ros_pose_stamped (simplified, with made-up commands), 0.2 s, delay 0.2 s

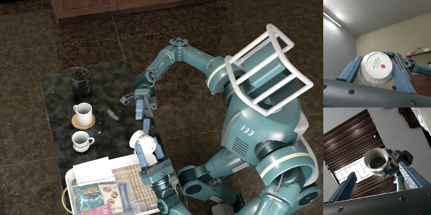R 424 -112 300, 34 94 -6, -24 2 -97, 94. L 435 -26 302, 15 -76 63, -84 -43 -32, 65. Camera 717 821 1483, -24 -62 -74, -95 31 5
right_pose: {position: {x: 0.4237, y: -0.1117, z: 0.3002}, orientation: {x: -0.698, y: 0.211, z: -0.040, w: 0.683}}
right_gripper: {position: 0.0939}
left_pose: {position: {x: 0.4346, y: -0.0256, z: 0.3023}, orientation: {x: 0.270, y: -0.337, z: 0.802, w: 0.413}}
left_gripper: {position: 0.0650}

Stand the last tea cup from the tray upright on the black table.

right_pose: {position: {x: 0.4385, y: -0.0697, z: 0.2968}, orientation: {x: -0.698, y: 0.211, z: -0.040, w: 0.683}}
left_pose: {position: {x: 0.4345, y: -0.0258, z: 0.3025}, orientation: {x: 0.270, y: -0.337, z: 0.802, w: 0.413}}
left_gripper: {position: 0.0551}
